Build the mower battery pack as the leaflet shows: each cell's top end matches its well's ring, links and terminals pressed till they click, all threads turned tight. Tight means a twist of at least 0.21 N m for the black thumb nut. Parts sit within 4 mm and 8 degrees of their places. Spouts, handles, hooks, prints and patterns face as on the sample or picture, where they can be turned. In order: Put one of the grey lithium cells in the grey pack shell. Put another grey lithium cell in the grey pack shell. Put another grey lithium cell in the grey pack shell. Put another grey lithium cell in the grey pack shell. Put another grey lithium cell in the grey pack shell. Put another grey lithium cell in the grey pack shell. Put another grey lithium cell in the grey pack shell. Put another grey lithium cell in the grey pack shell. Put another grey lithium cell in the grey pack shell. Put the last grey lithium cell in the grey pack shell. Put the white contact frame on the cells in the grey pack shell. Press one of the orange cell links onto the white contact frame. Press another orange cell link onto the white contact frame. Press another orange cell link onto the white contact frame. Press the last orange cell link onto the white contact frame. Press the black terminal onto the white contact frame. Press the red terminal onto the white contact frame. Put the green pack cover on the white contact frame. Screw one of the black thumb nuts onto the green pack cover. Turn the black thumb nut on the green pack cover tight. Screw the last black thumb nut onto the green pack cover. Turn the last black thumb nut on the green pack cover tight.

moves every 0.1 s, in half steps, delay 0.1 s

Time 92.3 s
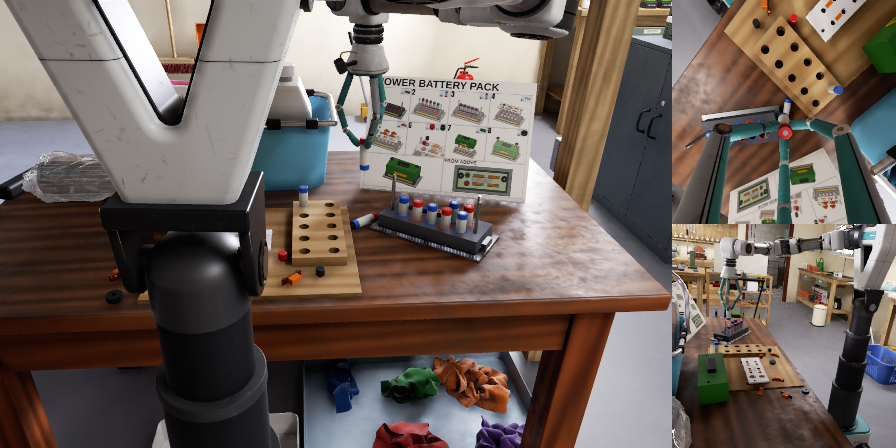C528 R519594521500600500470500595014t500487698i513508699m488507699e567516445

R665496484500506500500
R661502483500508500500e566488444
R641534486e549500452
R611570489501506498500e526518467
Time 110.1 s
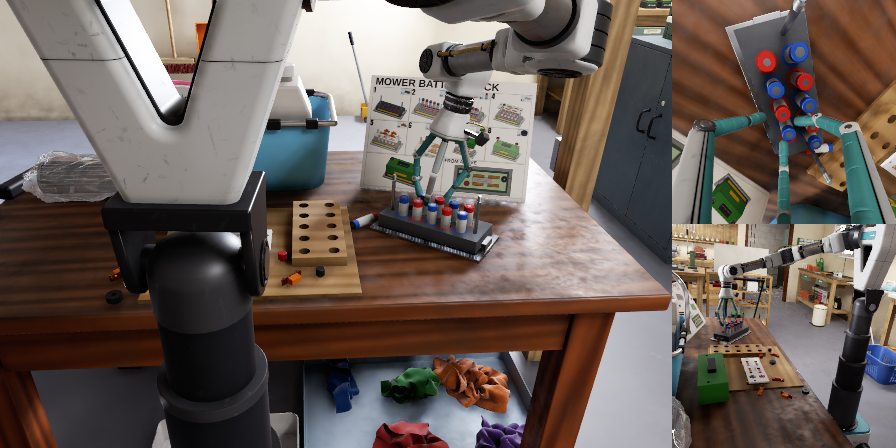C528 R553626523480598499404480482045t500462700i522512699m478512699e575526435

R477406500499492497500e513456505
R449402505500482493500
R408432511500464484500
R373470515500450477500
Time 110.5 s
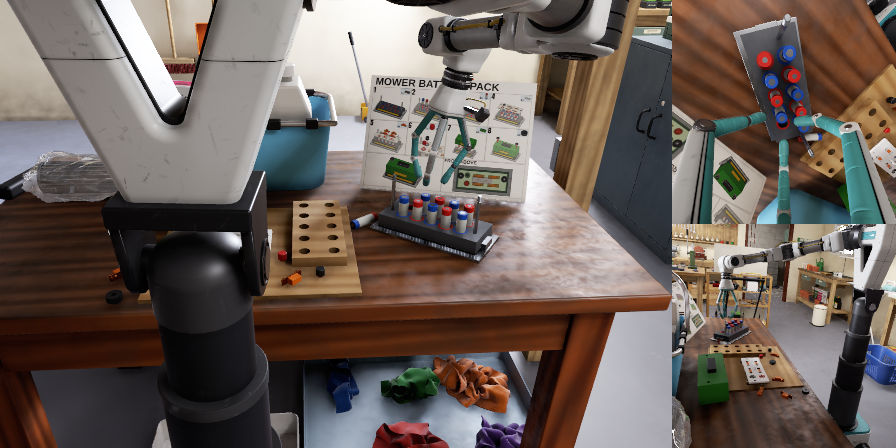C528 R550613523482598498404482479045t500462700i522512699m478512699e578519435

R349508520500438472500
R346530521498436471500e379516575
R372564517500448477500e383530561
R406594510500464484500e397542541
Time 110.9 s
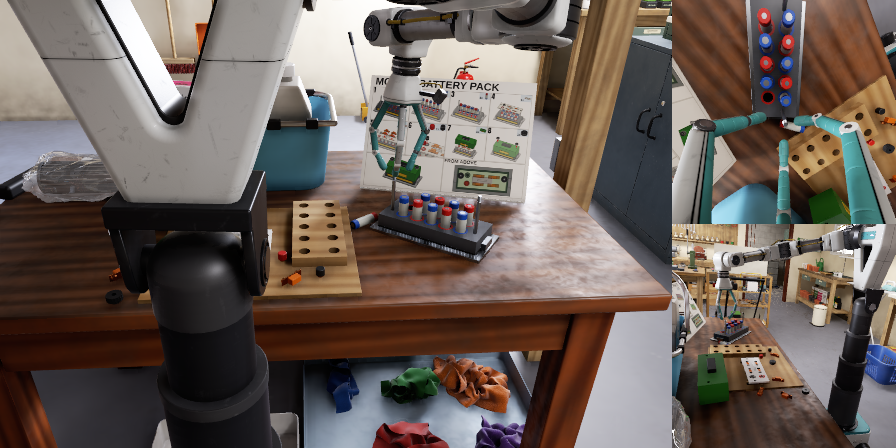C528 R530611526496600495413494451045t500462700i521512699m479512699e565519445

R447616504501480491500
R475618499
R492598498
R497572498
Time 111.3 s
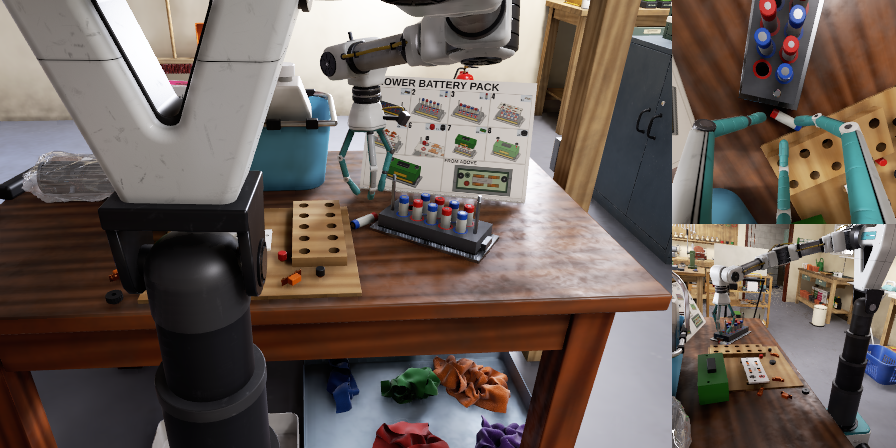C528 R518628528504600494422500437045t500462700i521512699m479512699e550527451

R499540497503500499500
hold
hold
hold
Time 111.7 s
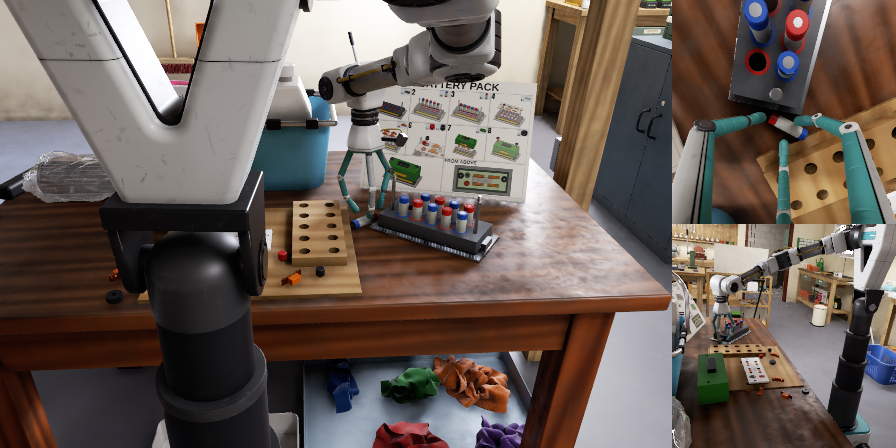C528 R518637528505600494422500437045t500462700i521512699m479512699e545531450

R497498498
hold
hold
hold
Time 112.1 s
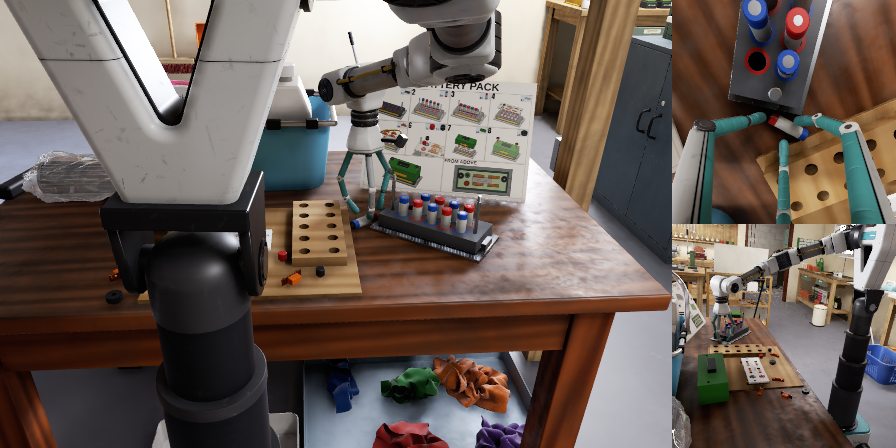C528 R518637528505600495422500437045t500462700i521512699m479512699e545532450

R499508497
R500518496
R500526496
R499526497
R499518497
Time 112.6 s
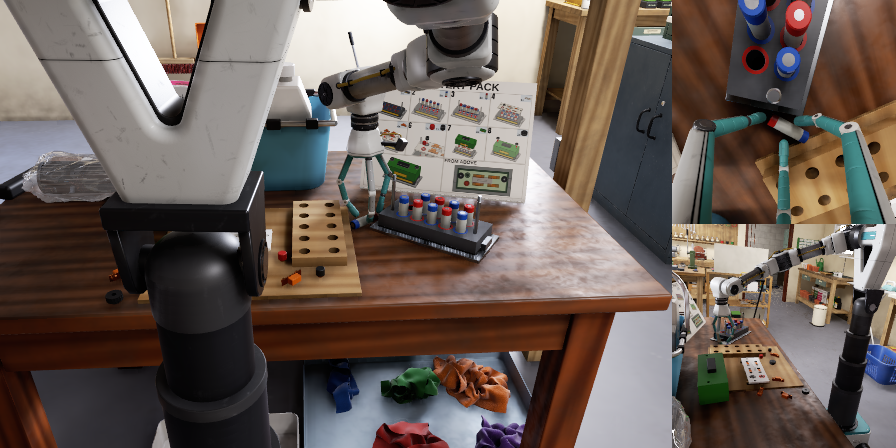C528 R518640527505600495422500437045t500462700i521512699m479512699e544533450

hold
hold
Ri502501501
Ri503501502
Ri504501503
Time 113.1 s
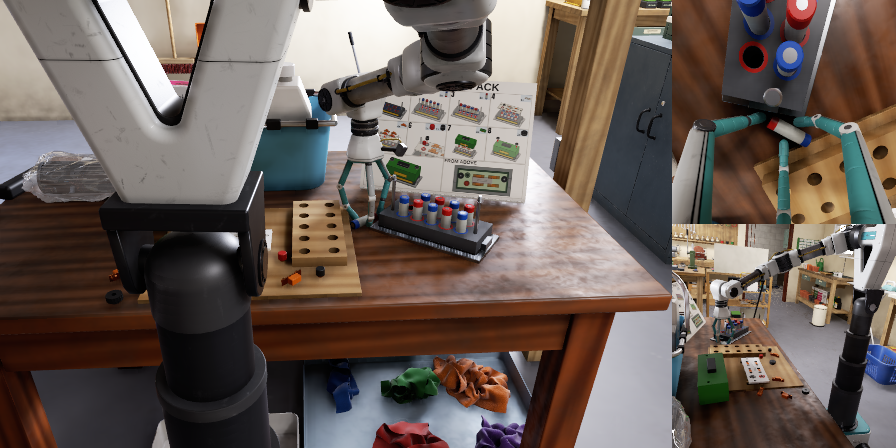C528 R518642528505600495422500437044t500462700i520512699m479512699e542534450

Ri494495501m508496500
Ri493494501
R499500497i492492500
Ri494496499m503498500
Ri493498497m504497500
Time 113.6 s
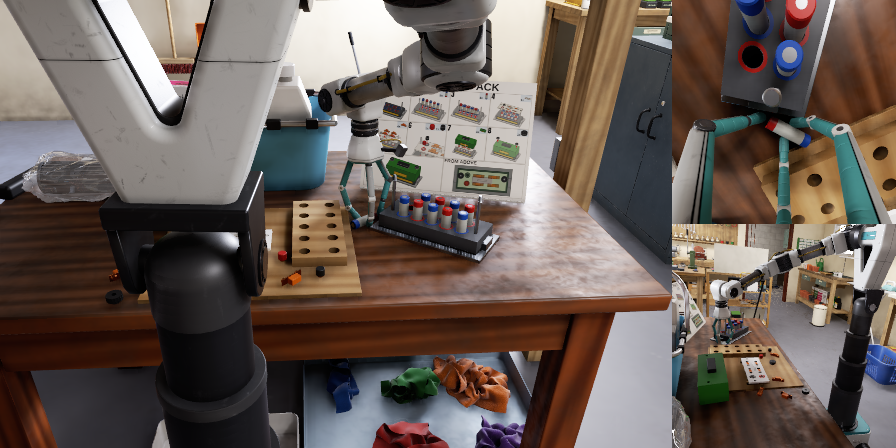C528 R518643527505600495422500437036t500462700i516508701m485509700e542534450

Ri495502497m506497500
Ri496505497m508496499
Ri496507497m509495498
Ri494506497m510495497
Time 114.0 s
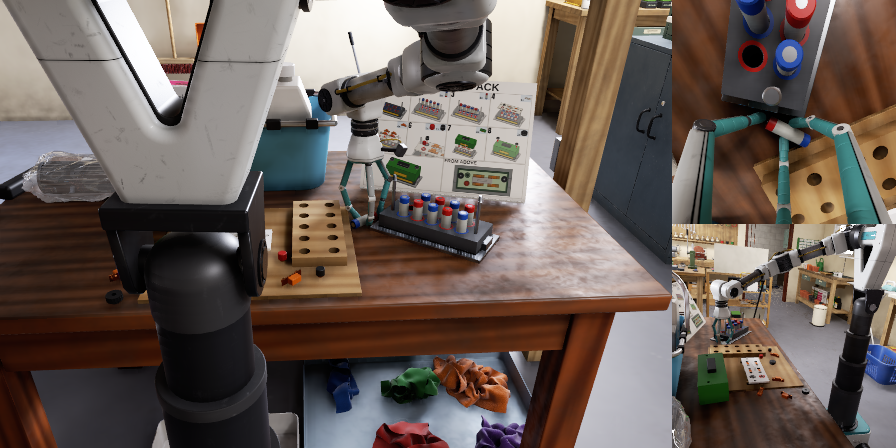C528 R518643528504600495422500437035t500462700i515508700m486508700e542534450

Ri491503498m509496496
Ri489498498m507498496
Ri491495500m506500497
Ri493494501m505502498
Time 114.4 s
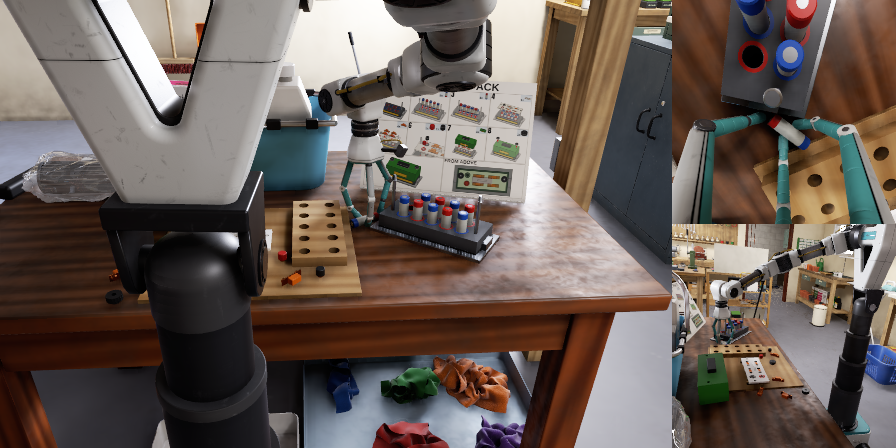C528 R518643527505600495422500437034t500462700i515512699m488506699e542534450

Ri494491501m505504499
R498492496i492489498m505505499
R499482497i491489496m505505500
R499466497
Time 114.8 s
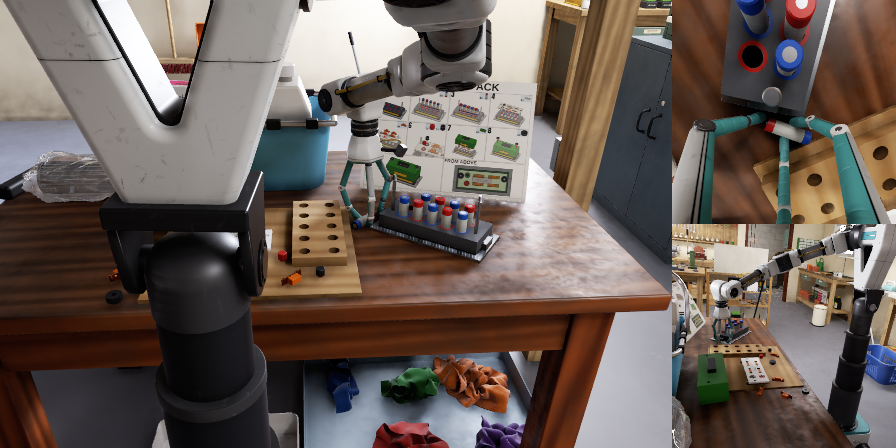C528 R518643527505600495422500437034t500462700i515505702m487510699e542534450

R498442499
R499420497e536460505
R498394499e544446505
R498370499e548436505
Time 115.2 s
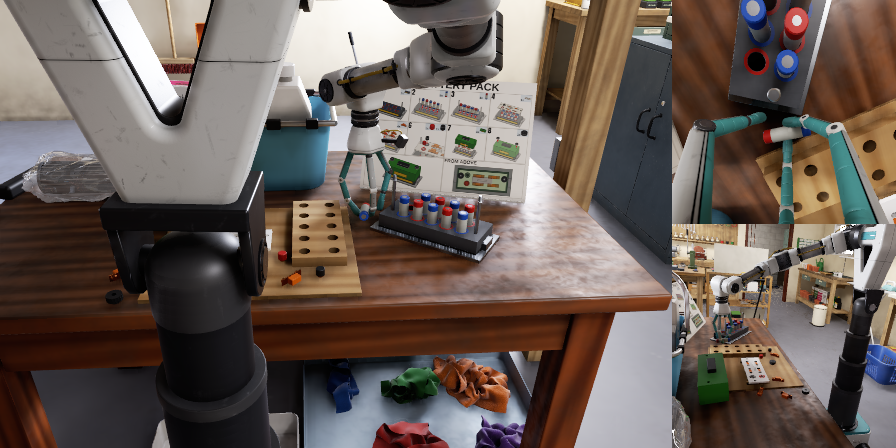C528 R518636527505600495422500437033t500462700i511498699m487515700e547531450

R498354496e550430502
R501352491499502502500
R509386466500516500500
R519436437502532501500
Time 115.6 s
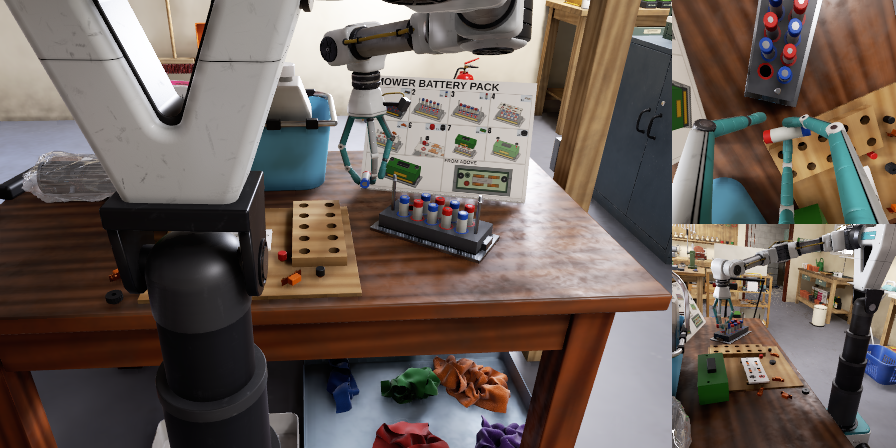C528 R518615527505600495422501437033t500462700i511498699m487515700e555520450

R529502408503548499500
R535548393504558500500
R536580384504562500500
R534592383504564500500e574542421
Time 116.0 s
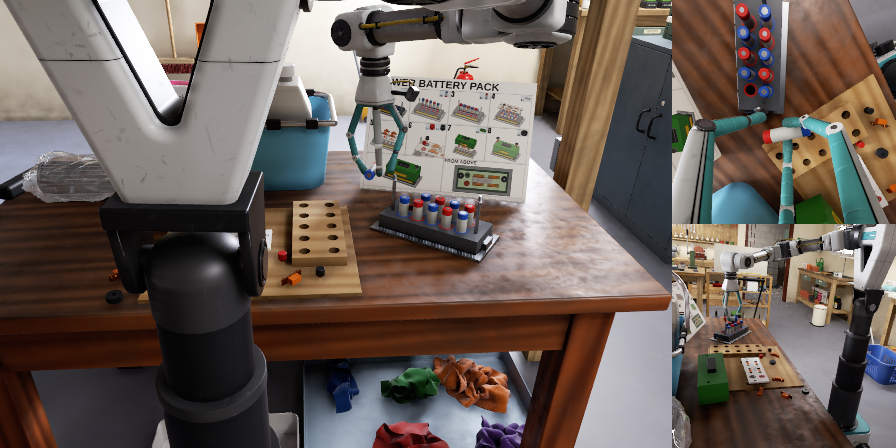C528 R522610516504600496410502456033t500462700i511498699m487515700e569519443

R533596380504564500500e569538418
R533594385503564502500
R529592396503556502500
R524586416503544502500
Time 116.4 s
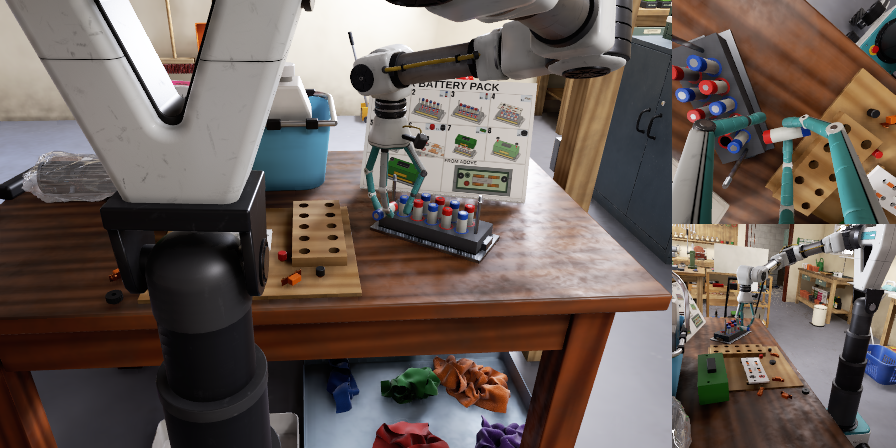C528 R528626498502600498401502490033t500462700i510497699m487515700e581526430

R514572445502528501500
R506556471
R502534489
hold
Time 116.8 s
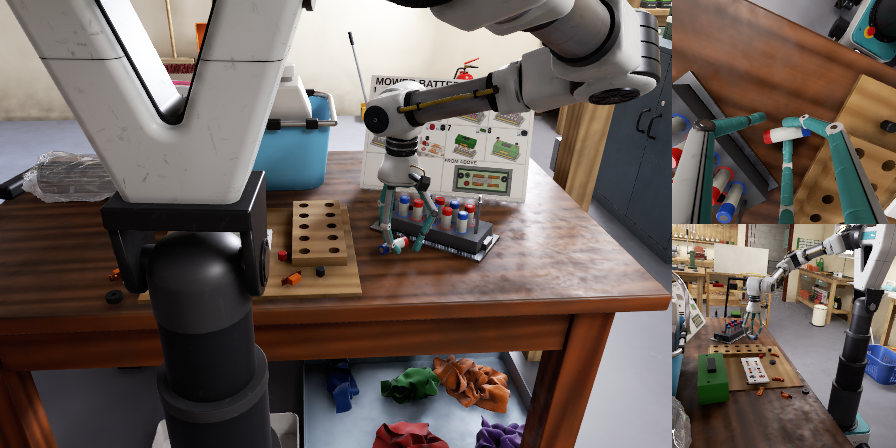C528 R531638487501600499400501510033t500462700i511497699m487515700e584531422

R498504499501500498500
hold
hold
hold
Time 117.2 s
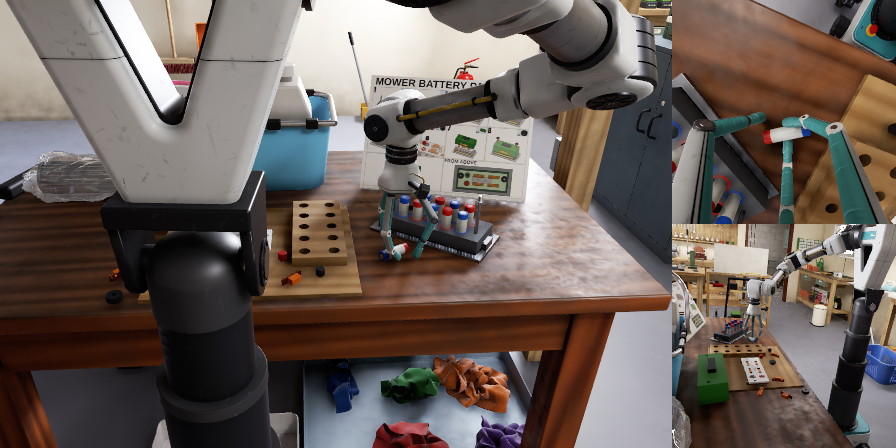C528 R531641487502600499401502510033t500462700i511497699m487515700e584532422

R499496497
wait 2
R497498498501520498500
R495498497503538495500
R493500496504554493500
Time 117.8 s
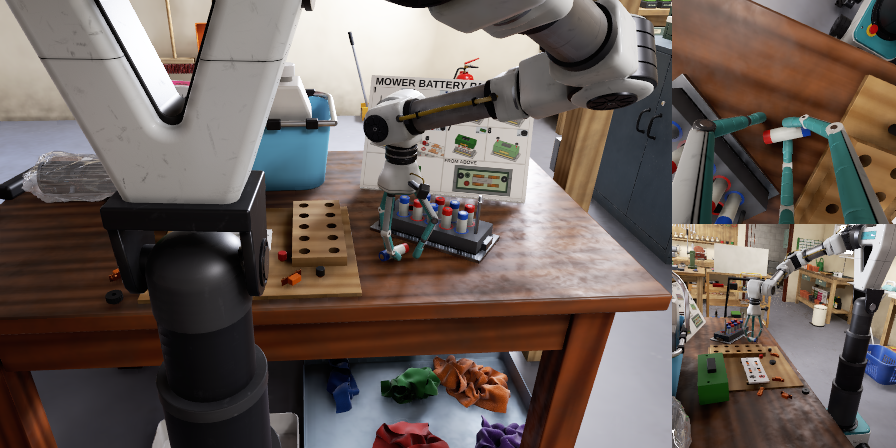C528 R532641487502600499401502512033t500462700i511497699m487515700e584532422

R493500496505560491500
R493500496505564491500
R493500496507564492500e492514502
R493500496507564492500
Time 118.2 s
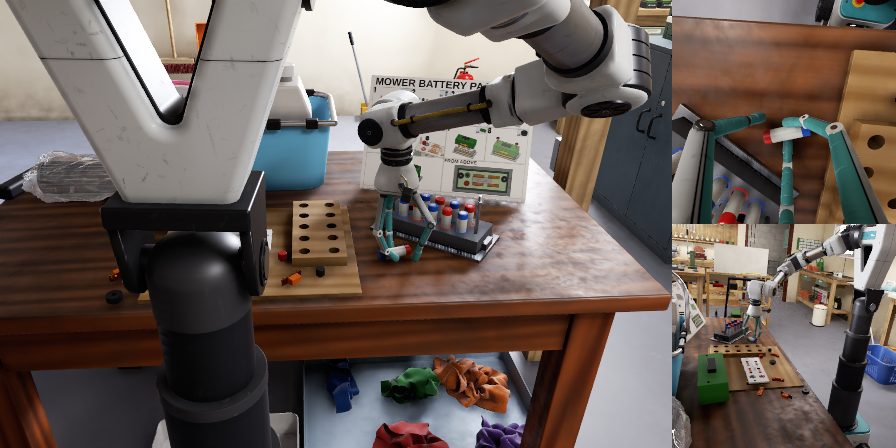C528 R531641486506600500410505542033t500462700i511497699m487515700e583535421

R495498497507564492500
R495498497505564491500
R495500497505564491500
R495500497505562491500
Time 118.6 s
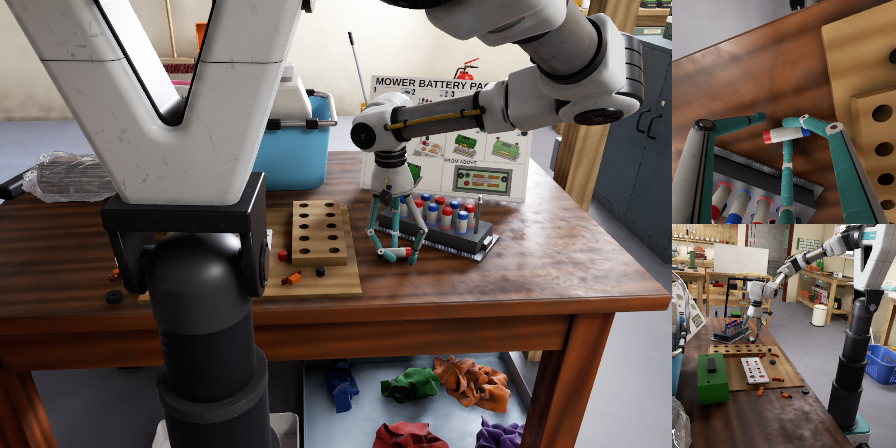C528 R531642486510599501431507572033t500462700i511497699m487515700e581538422

R495502497504558493500
R497504498503540495500
R497508498502522497500
hold
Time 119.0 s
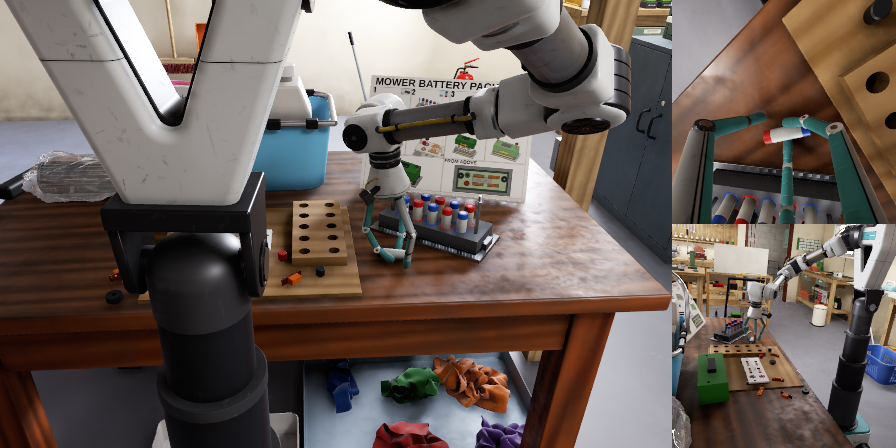C528 R531642486514599499455507589033t500462700i511497699m487515700e578541422

hold
hold
hold
Ri502506501m500496500
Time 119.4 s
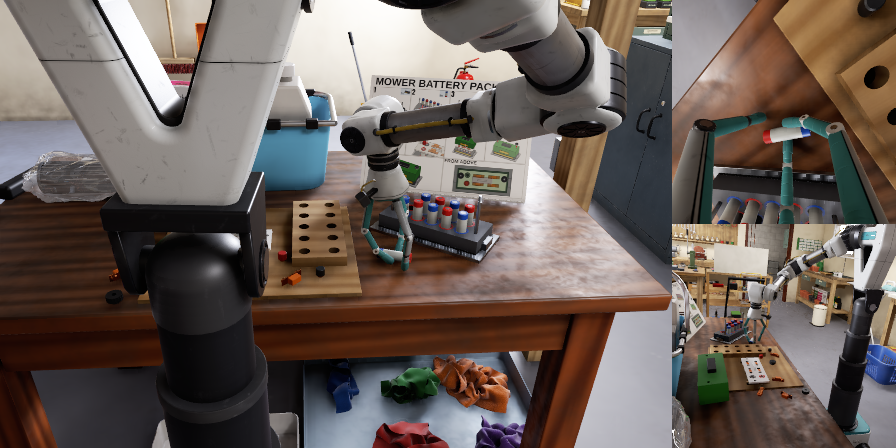C528 R530643486515599499460507591033t500462700i510497698m487515700e578542422

Ri500500501m500500501
Rt500499500i501500500m499501500
Rt500501500
Rt500502500
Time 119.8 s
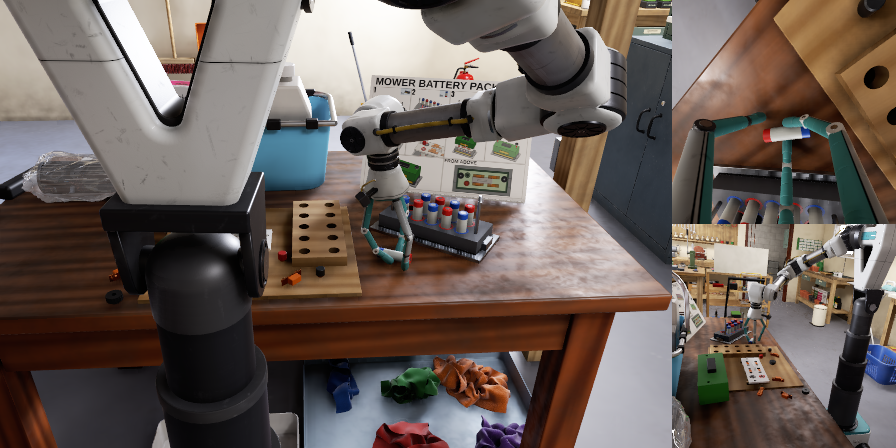C528 R530643486515599499460507591034t500462700i511497699m485515700e578542422

Rt500504500
R498490499t500504500
R498476499t500504500m501500500
R501460498501502505500t500504500
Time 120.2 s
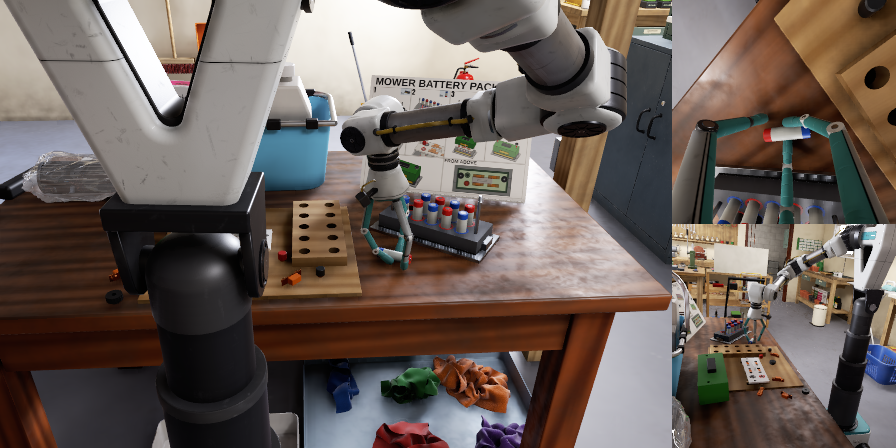C528 R530643486515599499460507591032t500466700i512497698m485516700e578542422

R506446497503504511500t500504500
R515450495505506526500t500505500i501503500m499500500e557460459
R523466493510510546500i505508501m493500500e575456433
R528482491512514563500i509512501m492499500
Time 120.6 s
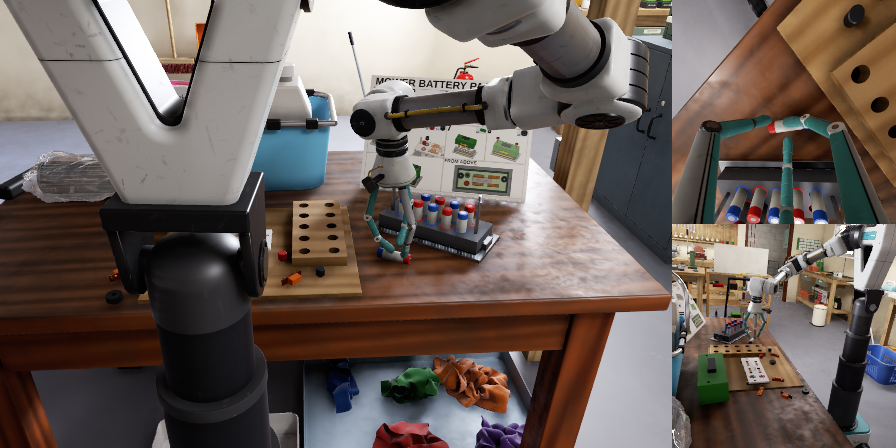C528 R531636486507600501462502592028t500472700i512499698m485515700e582538420

R531492490514516571500t500501500i510511501
R532494493516518575500i507508500m497499499
R532500493518518576500i503504500
R529502494517518573500m499499500
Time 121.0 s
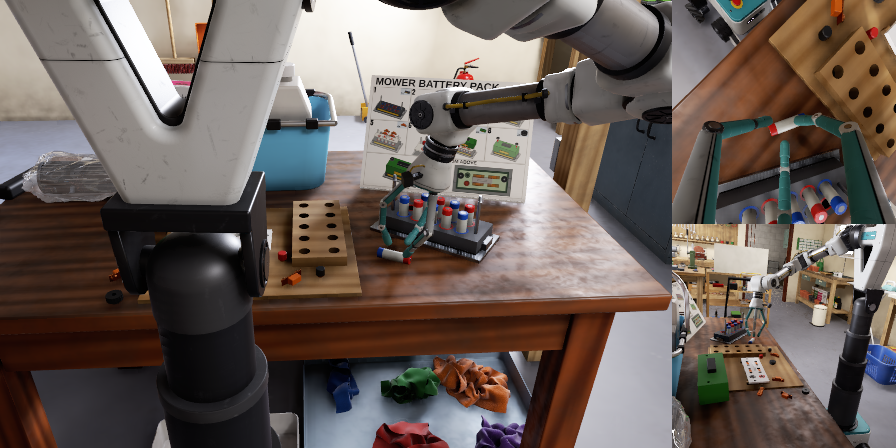C528 R534635485469595508473483595039t500473700i523512699m478514700e595531405

R525504496517516566500
R522506499513514552500
R514514499508510533500
R508516498
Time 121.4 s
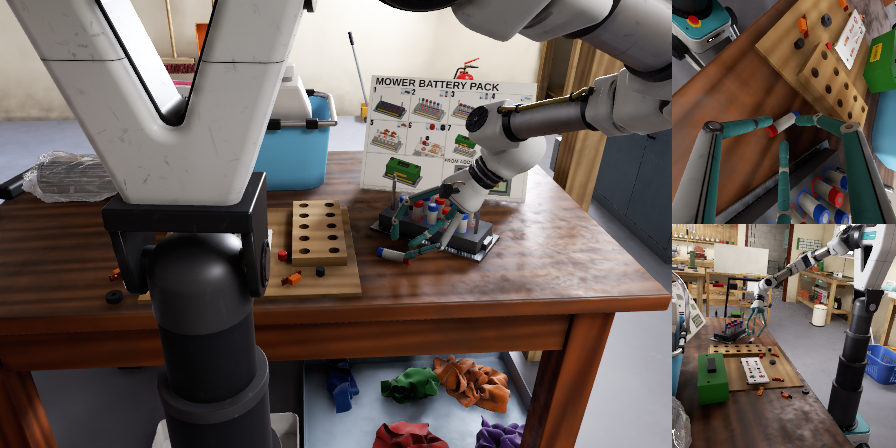C528 R536635485440578520490468594040t500474700i523513699m477513700e600530395

R502512497503502506500
hold
hold
hold
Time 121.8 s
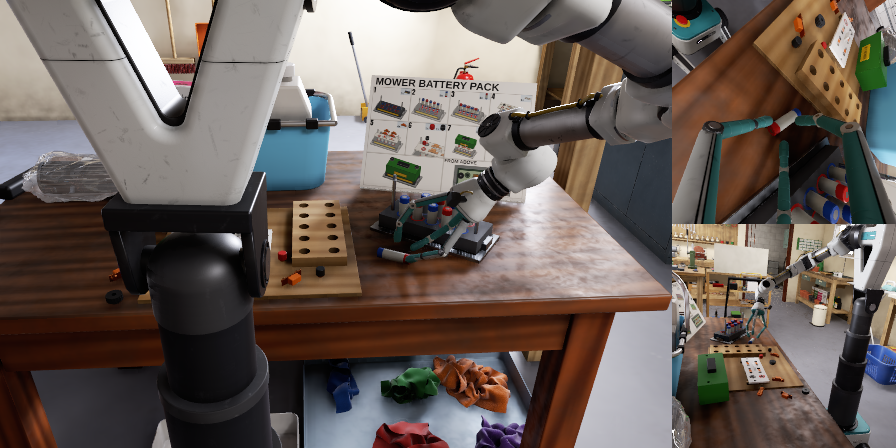C528 R537637485437574522493466594040t500474700i523513699m477513700e599531394

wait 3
R495502497498508499500t500503499i498499499m503498499
R491506495498516499500t500507498i493496498m508495498
R490512494498520499500t500501500i499499500m502499500
R490516494500520500500t500504499i495497499m505497499
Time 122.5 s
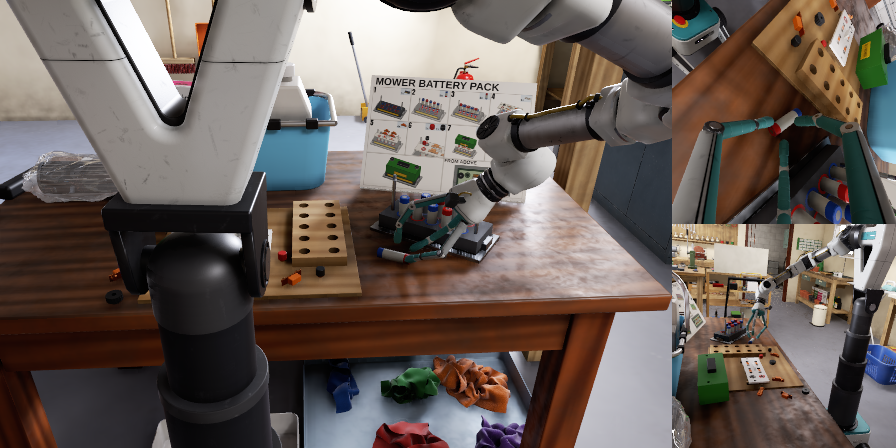C528 R537638485438574524496467594033t500477699i520511698m480511699e600531393

R488518497t500498501i502501501m497502501
R489520498
R490514501i503502501m497502501
hold
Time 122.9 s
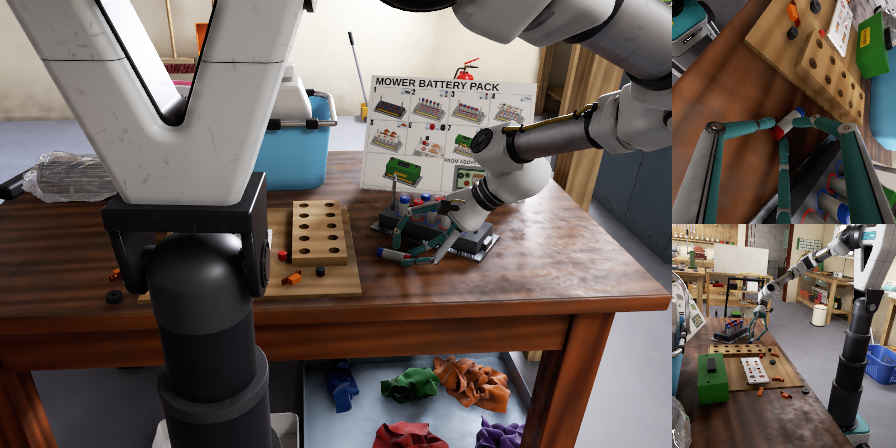C528 R535641485440574529504467594032t500477699i519511699m480511699e599532392

hold
hold
R497500498m499500500
R497498498500500500500t500498501
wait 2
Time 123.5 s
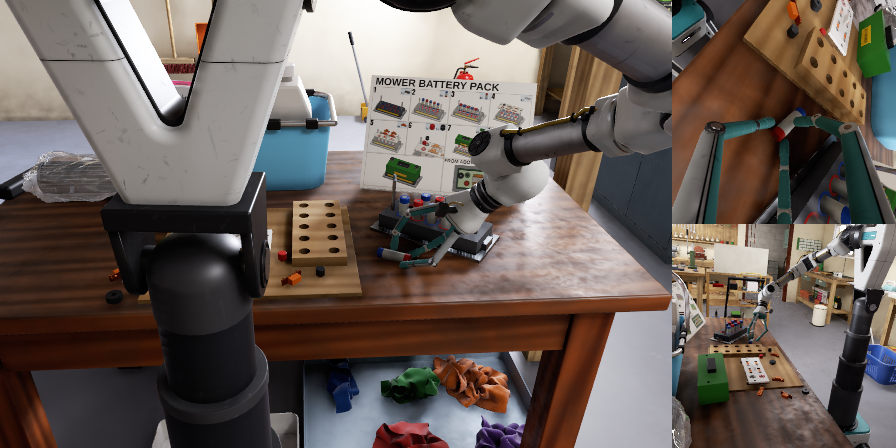C528 R535641485440574529504467594033t500477699i520512699m480512699e599533392

Rt500501500i498499500m502499500
R497498498t500502501m502499501
hold
Ri498499501m502499501
Rm503498500
hold
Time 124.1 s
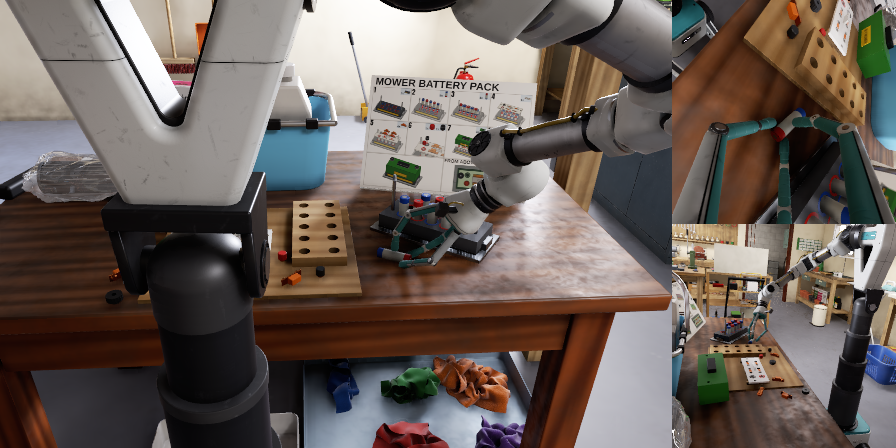C528 R535641485439574529504467594028t500480700i518510700m482511700e599533392

Rt500501500m503498499
Ri500500499m503498499
Rm503498500
Rt500501501
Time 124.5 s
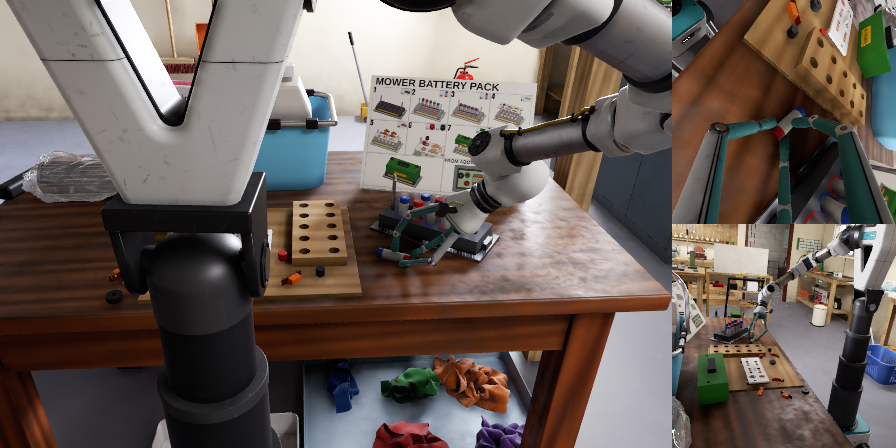C528 R535641485440574529504467594025t500480700i517510700m486509700e599533392

Rm502498500
Rm503497499
Rm504496499
Rm503495499
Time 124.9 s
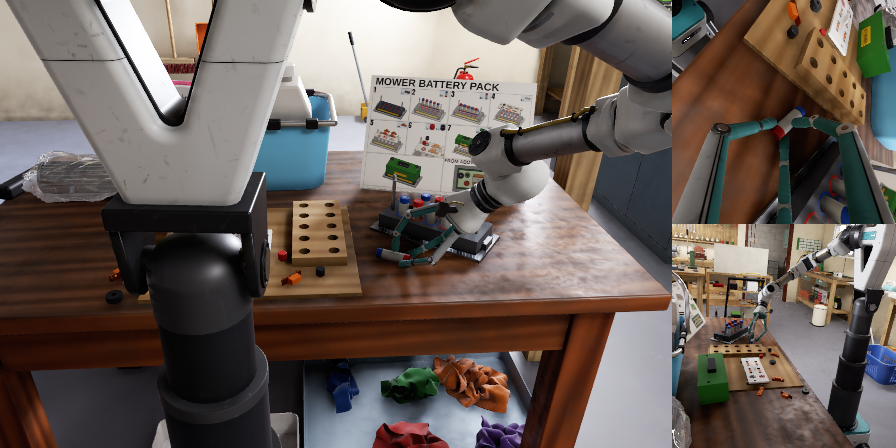C528 R535641485440574529504467594024t500481701i517510699m486508700e599533392

Rm503495499
hold
hold
R493488500496500491500
